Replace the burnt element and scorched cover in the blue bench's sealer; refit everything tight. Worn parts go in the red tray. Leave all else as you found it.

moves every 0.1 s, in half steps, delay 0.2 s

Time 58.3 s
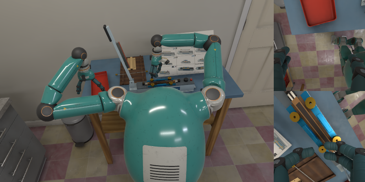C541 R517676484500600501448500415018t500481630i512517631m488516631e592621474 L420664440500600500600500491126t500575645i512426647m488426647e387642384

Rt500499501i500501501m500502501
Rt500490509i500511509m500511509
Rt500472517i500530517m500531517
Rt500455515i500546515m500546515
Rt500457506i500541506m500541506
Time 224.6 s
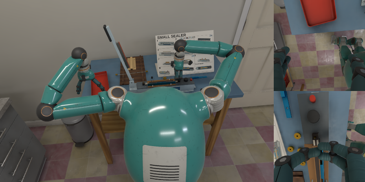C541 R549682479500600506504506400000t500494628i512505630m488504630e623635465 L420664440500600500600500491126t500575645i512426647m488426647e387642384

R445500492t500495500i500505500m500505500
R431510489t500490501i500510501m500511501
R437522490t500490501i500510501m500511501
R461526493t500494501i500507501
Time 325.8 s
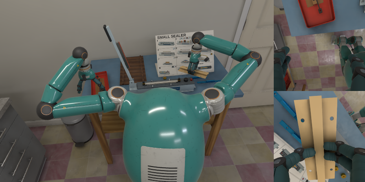C541 R578679489502600499441500419014t500484628i512515630m488515630e637636448 L421664441500600500599500488126t500575645i512426647m488426647e386642386

R468500494500488500500
R431500487500476500500
R398500481498464500500
R382500476498458500500e426492565
R374498474498456502500e414488564
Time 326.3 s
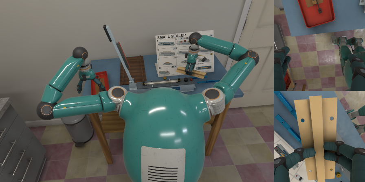C541 R571679488502600499448500414014t500484628i512515630m488515630e634636452 L421664441500600500599500488126t500575645i512426647m488426647e386642386

R374500474498456502500
R378504476500456502500
R384506478500458502500
R413520482500468502500e424506531
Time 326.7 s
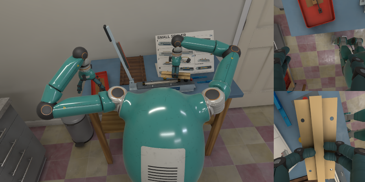C541 R544679483502600498479499402014t500484628i512515630m488515630e615634467 L421664441500600500599500488126t500575645i512426647m488426647e386642386

R447532490500482502500e453508517
R478534495500492502500
R494528498
R500516500
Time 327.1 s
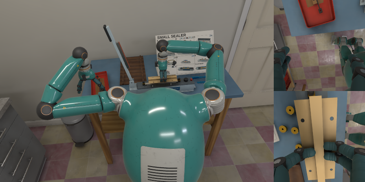C541 R525683479502600499502499400014t500484628i512515630m488515630e598636474 L421664441500600500599500488126t500575645i512426647m488426647e386642386

hold
hold
hold
R502502502
R500506502
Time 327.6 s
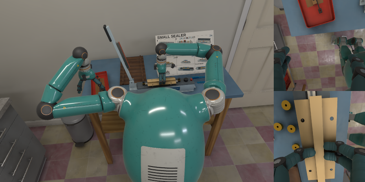C541 R524687479502600499503499400014t500484628i512515630m488515630e598638475 L421664441500600500599500488126t500575645i512426647m488426647e386642386

R500510502
R500510500
R500510500
R500510500
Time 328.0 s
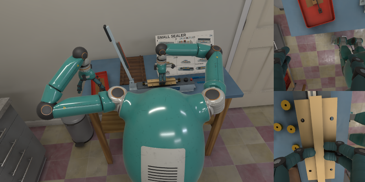C541 R524688479502600499503499400014t500484628i512515630m488515630e598638475 L421664441500600500599500488126t500575645i512426647m488426647e386642386

R500512500
R500500500
R500498500
hold
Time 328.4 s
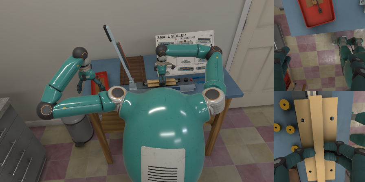C541 R524690479501600499503499400013t500484628i512515629m488515629e598639475 L421664441500600500599500488126t500575645i512426647m488426647e386642386

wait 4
R500502502
hold
hold
R500502500
R500504498
R500502496
hold
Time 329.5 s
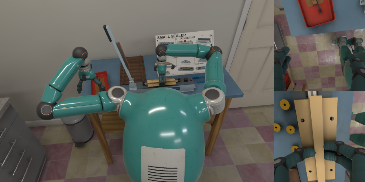C541 R524689479502600499503499400014t500484628i512515630m488515630e598639475 L421664441500600500599500488126t500575645i512426647m488426647e386642386

hold
R502502500
R502502502
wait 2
R498502500
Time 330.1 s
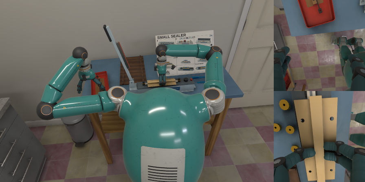C541 R524689479502600499503499400014t500484628i512515630m488515630e598639475 L421664441500600500599500488126t500575645i512426647m488426647e386642386

hold
R498502500
hold
hold
R500502502
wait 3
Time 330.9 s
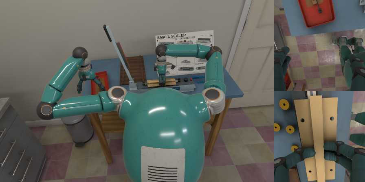C541 R524689479502600499503499400014t500484628i512515630m488515630e598639475 L421664441500600500599500488126t500575645i512426647m488426647e386642386

R502502500
hold
R502504500
R500508500
R500512500
R500500500
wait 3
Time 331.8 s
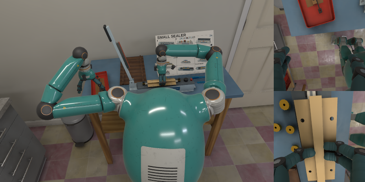C541 R524689479502600499503499400014t500484628i512515630m488515629e598639475 L421664441500600500599500488126t500575645i512426647m488426647e386642386

hold
hold
R500500502
R500502504
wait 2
R500502500
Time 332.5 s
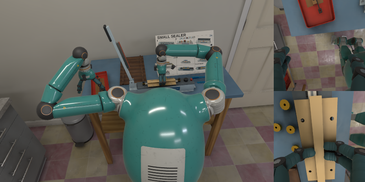C541 R524689479502600499503499400014t500484628i512515630m488515630e598640475 L421664441500600500599500488126t500575645i512426647m488426647e386642386

R502502496
R502502494
hold
hold
R502502502
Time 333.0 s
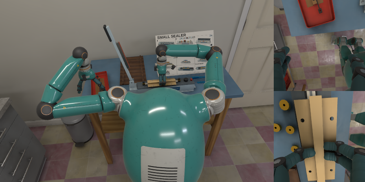C541 R524689479502600499503499400014t500484628i512515630m488515630e598640475 L421664441500600500599500488126t500575645i512426647m488426647e386642386

R504502504
hold
R500502500
R494502500
R494502500
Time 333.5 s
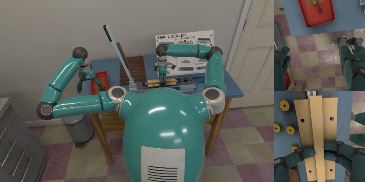C541 R525689479502600499503499400014t500484628i512515630m488515630e599640475 L421664441500600500599500488126t500575645i512426647m488426647e386642386

R496502500
hold
R502502500
hold
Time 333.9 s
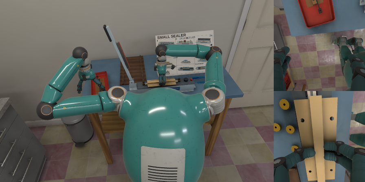C541 R524689479502600499503499400014t500484628i512515630m488515630e598640475 L421664441500600500599500488126t500575645i512426647m488426647e386642386

R502502500
hold
hold
R502504500
R502508500
R502512500
R500500500
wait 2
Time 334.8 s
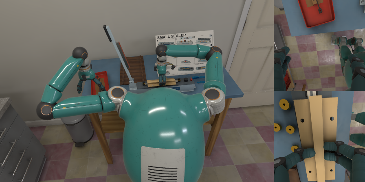C541 R524690479501600499503499400013t500484628i512515629m488515629e598640475 L421664441500600500599500488126t500575645i512426647m488426647e386642386

hold
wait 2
R502492500
R502484500500498500500
R500486500
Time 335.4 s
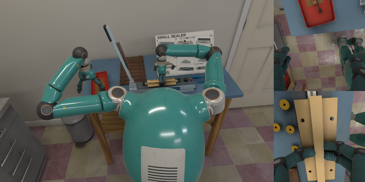C541 R524689479502600499503499400014t500484628i512515630m488515630e598640475 L421664441500600500599500488126t500575645i512426647m488426647e386642386

hold
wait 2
R500502500
R500506500500500498500
R500510500
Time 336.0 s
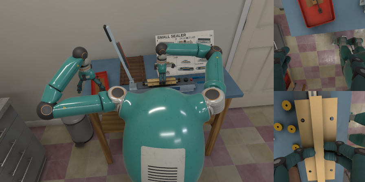C541 R524687479502600499504499400014t500484628i512515630m488515630e598639475 L421664441500600500599500488126t500575645i512426647m488426647e386642386

R500512500500500498500
R500512500
R500512500
R500500500
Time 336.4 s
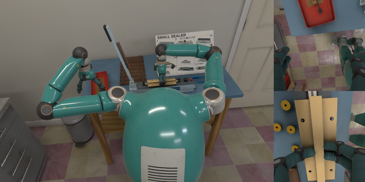C541 R525689479503600499504499400014t500484628i512515630m488515630e598640475 L421664441500600500599500488126t500575645i512426647m488426647e386642386

hold
hold
hold
hold
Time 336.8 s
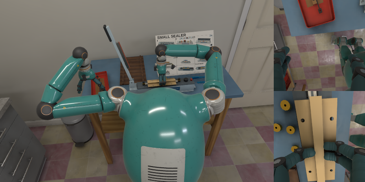C541 R525689479503600499504499400014t500484628i512515630m488515630e598640475 L421664441500600500599500488126t500575645i512426647m488426647e386642386

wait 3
R500502502
hold
hold
R500502500
R500504498
R500502496
hold
R502502500
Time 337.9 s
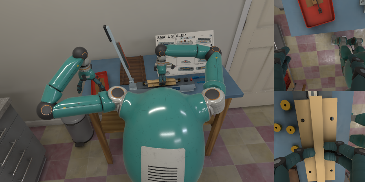C541 R524689479503600499504499400014t500484628i512515630m488515629e598640476 L421664441500600500599500488126t500575645i512426647m488426647e386642386

R502502502
R502502502
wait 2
R498502500
hold
R498502500
hold
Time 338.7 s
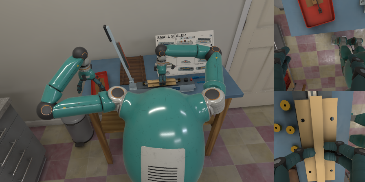C541 R525689479503600499504499400014t500484628i512515630m488515629e598640476 L421664441500600500599500488126t500575645i512426647m488426647e386642386

R500502502
hold
hold
hold
R500502500
hold
R500504500
R500508500
R500512500
R500500500
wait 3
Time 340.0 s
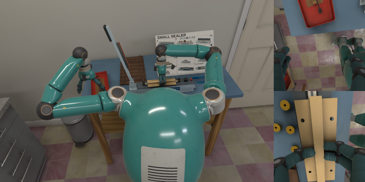C541 R525689479503600499504499400014t500484628i512515630m488515629e598640476 L421664441500600500599500488126t500575645i512426647m488426647e386642386

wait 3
R500502502
hold
R500502502
hold
R500502496
R500502494
hold
hold
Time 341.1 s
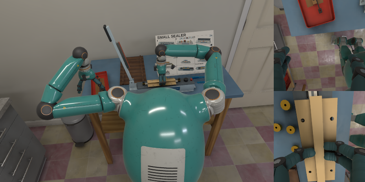C541 R524689479503600499504499400014t500484628i512515630m488515629e597640476 L421664441500600500599500488126t500575645i512426647m488426647e386642386

R502502502
R504502502
hold
R500502502
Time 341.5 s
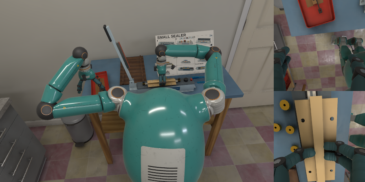C541 R524689479503600499504499400014t500484628i512515630m488515629e598640476 L421664441500600500599500488126t500575645i512426647m488426647e386642386

R496502500
R494502500
hold
hold
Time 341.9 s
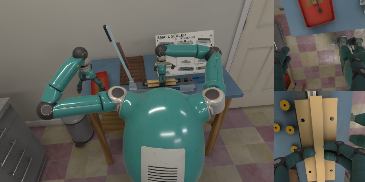C541 R524689479503600499504499400014t500484628i512515630m488515629e597640476 L421664441500600500599500488126t500575645i512426647m488426647e386642386

R502502500
hold
R502502500
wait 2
R502502500500502500500
R502502502
R502504502
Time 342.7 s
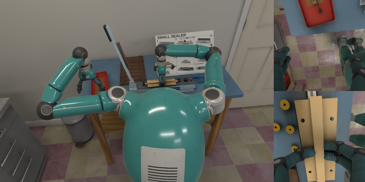C541 R524689479503600499504499400014t500484628i512515630m488515629e597640476 L421664441500600500599500488126t500575645i512426647m488426647e386642386

R500508502
R500512502
R500500500
hold
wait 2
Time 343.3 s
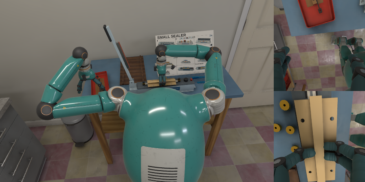C541 R524689479503600499503499400014t500484628i512515630m488515629e597640476 L421664441500600500599500488126t500575645i512426647m488426647e386642386

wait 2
R502492502
R502486502
R500488500
hold
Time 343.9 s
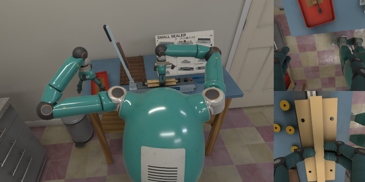C541 R525689479503600499503499400014t500484628i512515630m488515630e597640476 L421664441500600500599500488126t500575645i512426647m488426647e386642386

hold
hold
R500502500
R500506500
R500510500
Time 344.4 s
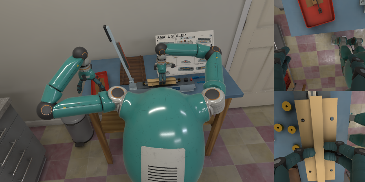C541 R525687479503600499503499400014t500484628i512515630m488515630e597639475 L421664441500600500599500488126t500575645i512426647m488426647e386642386

R500510500
R500510500
R500512500
R500500500
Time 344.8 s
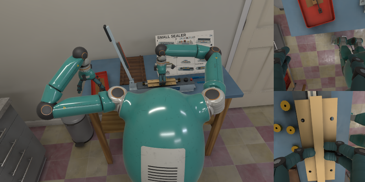C541 R525689479503600499503499400014t500484628i512515630m488515630e598640476 L421664441500600500599500488126t500575645i512426647m488426647e386642386

Rt500502501m500497499
hold
hold
hold
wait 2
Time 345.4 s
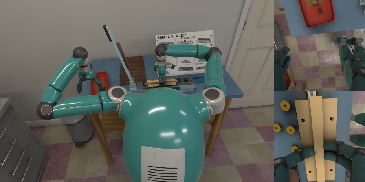C541 R525689479503600499503499400014t500484629i512515630m488515630e598641476 L421664441500600500599500488126t500575645i512426647m488426647e386642386

R500502502
hold
R500502502
hold
R500502500
R500502498
hold
R500502498
hold
R502502500
hold
hold
R498502500
R496502500
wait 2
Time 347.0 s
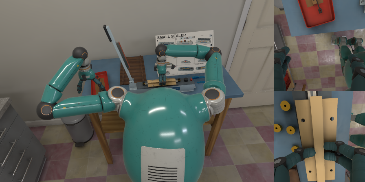C541 R525689479503600499503499400014t500484629i512515630m488515630e598641476 L421664441500600500599500488126t500575645i512426647m488426647e386642386

hold
R502502500
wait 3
R500502500500498500500
R500500500
R500502500
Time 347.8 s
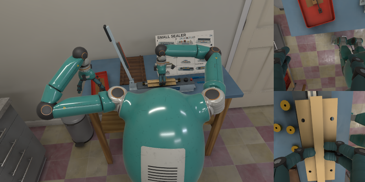C541 R524689479503600499503499400014t500484629i512515630m488515630e597641476 L421664441500600500599500488126t500575645i512426647m488426647e386642386

R500506500
R500510500
R500500500
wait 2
Rt500503499
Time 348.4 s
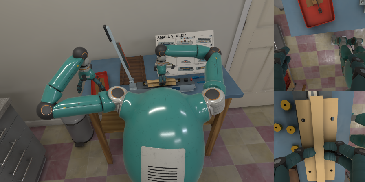C541 R524689479503600499504499400014t500484629i512515630m488515630e597641476 L421664441500600500599500488126t500575645i512426647m488426647e386642386

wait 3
R500500502
R500502504
hold
hold
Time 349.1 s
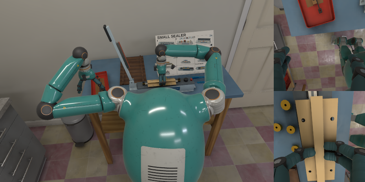C541 R524689479503600499504499400014t500484629i512515630m488515630e597641476 L421664441500600500599500488126t500575645i512426647m488426647e386642386

R500502496
R500502494
hold
hold
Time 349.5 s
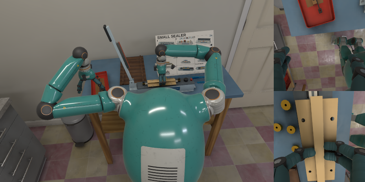C541 R524689479503600499504499400013t500484629i512515630m488515630e597641476 L421664441500600500599500488126t500575645i512426647m488426647e386642386

R502502500
R504502502
hold
hold
R496502500
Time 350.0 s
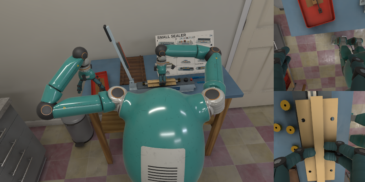C541 R525689479503600499504499400013t500484629i512515630m488515630e598641476 L421664441500600500599500488126t500575645i512426647m488426647e386642386

R494502500
hold
hold
hold
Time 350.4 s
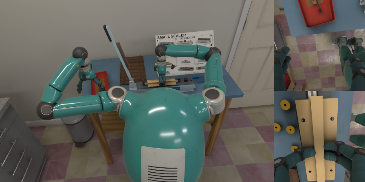C541 R524689479503600499504499400013t500484629i512515630m488515630e597641476 L421664441500600500599500488126t500575645i512426647m488426647e386642386

R502502500
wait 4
R502502500
R502504500
R502510500
R502514500498500498500
R500500500500500500500
R500498500500500500500
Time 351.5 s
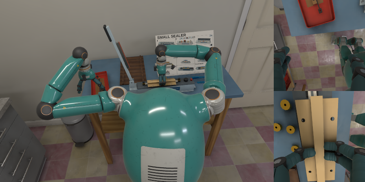C541 R524689479503600499504499400013t500485628i512515630m488515629e597641476 L421664441500600500599500488126t500575645i512426647m488426647e386642386

hold
hold
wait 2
R500498502498500500500
R500494502
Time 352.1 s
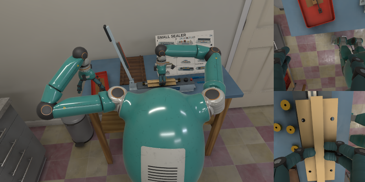C541 R524689479503600499504499400014t500484629i512515630m488515630e597641476 L421664441500600500599500488126t500575645i512426647m488426647e386642386

R498494506
R497498508500498498500
hold
hold
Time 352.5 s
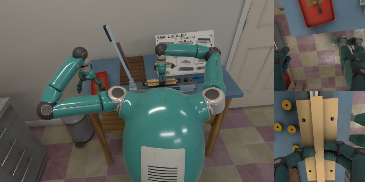C541 R524688480503600498504498400014t500484629i512515630m488515630e597641476 L421664441500600500599500488126t500575645i512426647m488426647e386642386

hold
hold
R500500502504500500500
R502500502508500499500
R502504500
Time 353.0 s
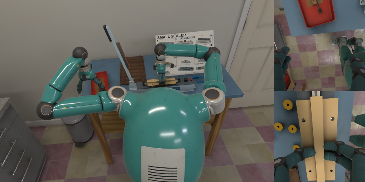C541 R524689480504600499505499400014t500484629i512515630m488515630e596641476 L421664441500600500599500488126t500575645i512426647m488426647e386642386

R500508500t500504498i500497500m500498500
R500512500
R500512500
R500510500
